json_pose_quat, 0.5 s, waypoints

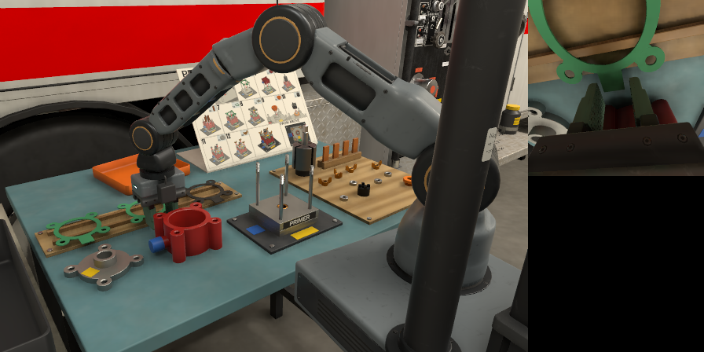R 500 320 17, 0 1 -100, 12 -99 -1, 35. Base. Camera -316 539 466, 80 -46 -39, -49 -87 1
{"arm": {"position": [0.500, 0.320, 0.017], "rotation": [0.003, -0.998, -0.062, -0.003], "gripper": 0.035}, "base": [0.000, 0.000, 0.000]}

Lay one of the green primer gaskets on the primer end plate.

{"arm": {"position": [0.500, 0.321, 0.021], "rotation": [0.003, -0.998, -0.063, -0.003], "gripper": 0.020}}
